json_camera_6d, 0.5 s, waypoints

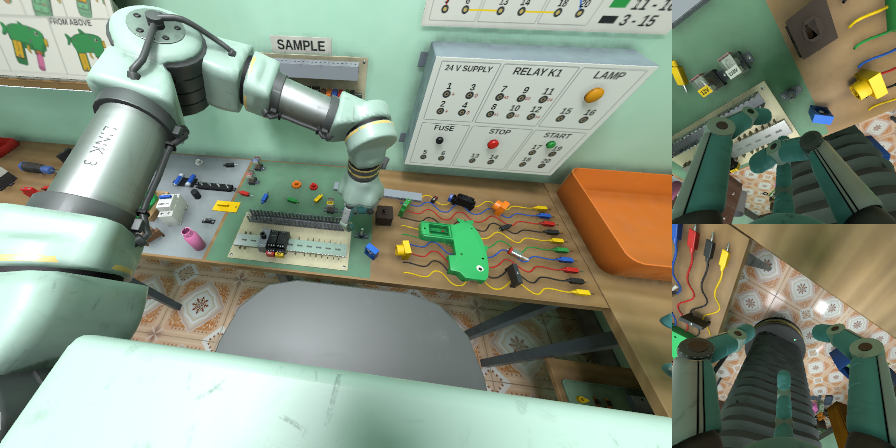R 517 189 338, 0 58 82, -12 81 -57, 73, tips 0 -45 147, 38 22 147, -38 22 147. L 51 -13 572, 0 58 82, 99 9 -6, 36, tips 0 -27 106, 22 -12 147, -22 -13 146. Base. Head 7 55. Camera 545, 0 -58 -82
{"right": {"position": [0.517, 0.189, 0.338], "rotation": [0.993, 0.097, -0.072, -0.121, 0.812, -0.571], "gripper": 0.073, "thumb": [0.000, -0.045, 0.147], "index": [0.038, 0.022, 0.147], "middle": [-0.038, 0.022, 0.147]}, "left": {"position": [0.051, -0.013, 0.572], "rotation": [0.115, -0.812, 0.573, 0.993, 0.095, -0.065], "gripper": 0.036, "thumb": [0.000, -0.027, 0.106], "index": [0.022, -0.012, 0.147], "middle": [-0.022, -0.013, 0.146]}, "base": [0.000, 0.000, 0.000], "head": [0.122, 0.953]}

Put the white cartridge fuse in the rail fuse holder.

{"right": {"position": [0.517, 0.189, 0.338], "rotation": [0.993, 0.097, -0.072, -0.121, 0.812, -0.571], "gripper": 0.073, "thumb": [0.000, -0.045, 0.147], "index": [0.039, 0.022, 0.147], "middle": [-0.039, 0.022, 0.147]}, "left": {"position": [0.071, -0.007, 0.582], "rotation": [0.115, -0.811, 0.573, 0.993, 0.090, -0.071], "gripper": 0.036, "thumb": [0.000, -0.028, 0.106], "index": [0.022, -0.013, 0.146], "middle": [-0.021, -0.012, 0.146]}, "base": [0.000, 0.000, 0.000], "head": [0.122, 0.953]}
